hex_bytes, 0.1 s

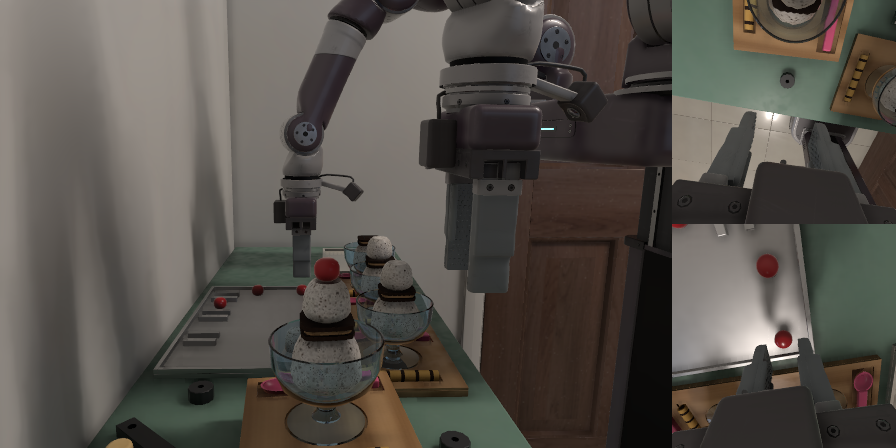R -56 217 789, 0 100 0, -4 0 100, 28. L 112 100 373, -1 100 0, -5 0 100, 53. Base. Camera 272, 0 18 98, 100 -1 0

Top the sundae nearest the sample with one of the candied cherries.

7FE7FF863800800800B4F800800800800800800708800800800
